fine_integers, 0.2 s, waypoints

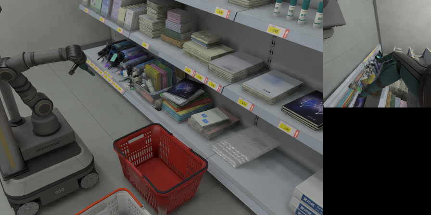R 317 -78 682, 57 1 -82, -2 100 0, 61, tips 13 -11 103, 13 89 104, 5 36 63. Base. Camera -176 -1413 1378, 48 67 -56, 81 -58 0
31662,-7822,68151,-237,25339,67,6080,1264,-1072,10317,1308,8886,10384,494,3650,6283,0,0,0

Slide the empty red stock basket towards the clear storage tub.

32786,-8684,66022,955,25677,169,6058,1332,-1069,10334,1308,8911,10430,498,3668,6245,-22,-19,-1
